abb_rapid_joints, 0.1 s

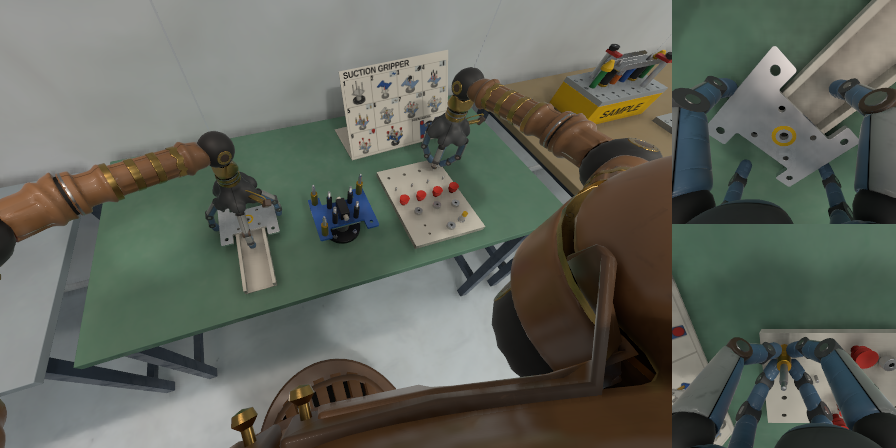R joints 71 75 -94 76 76 -83 -125, 677 -629 51, 0 0 -100, -66 75 0, 18, tips 0 -18 178, 19 0 178, 0 19 178, -19 0 178. L joints 28 78 -103 94 -103 78 -115, 676 52 35, 0 0 -100, -100 6 0, 166, tips 0 93 179, 96 0 179, 0 -92 179, -96 1 178. Torso joints 357. Camera 104 -28 769, 52 -20 -83, -35 -94 0
T_ROB_R: MoveAbsJ [70.8,75.1,-93.6,76.2,76.2,-82.8,-124.9], vmax, fine, tool0;
T_ROB_R: g_MoveTo 17.7;
T_ROB_R: Set_thumb [0.0,-18.4,178.0];
T_ROB_R: Set_index [18.6,-0.1,178.0];
T_ROB_R: Set_middle [0.0,18.9,178.1];
T_ROB_R: Set_ring [-18.5,0.2,178.2];
T_ROB_L: MoveAbsJ [28.3,78.1,-102.8,93.6,-103.1,78.1,-115.2], vmax, fine, tool0;
T_ROB_L: g_MoveTo 166.1;
T_ROB_L: Set_thumb [0.0,93.4,179.0];
T_ROB_L: Set_index [95.6,0.2,178.6];
T_ROB_L: Set_middle [0.1,-92.2,179.1];
T_ROB_L: Set_ring [-96.2,0.6,178.4];
Set_torso [357.2];

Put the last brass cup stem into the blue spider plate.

T_ROB_R: g_MoveTo 0.4;
T_ROB_R: Set_thumb [0.0,-5.4,171.0];
T_ROB_R: Set_index [-0.4,-0.1,167.0];
T_ROB_R: Set_middle [0.0,-1.1,167.1];
T_ROB_R: Set_ring [1.5,0.2,167.2];
T_ROB_L: MoveAbsJ [28.4,78.1,-102.8,93.6,-103.2,78.0,-115.2], vmax, fine, tool0;
T_ROB_L: g_MoveTo 150.8;
T_ROB_L: Set_thumb [0.0,87.4,179.0];
T_ROB_L: Set_index [98.2,0.1,179.2];
T_ROB_L: Set_middle [0.0,-81.2,179.1];
T_ROB_L: Set_ring [-98.8,-0.5,178.9];
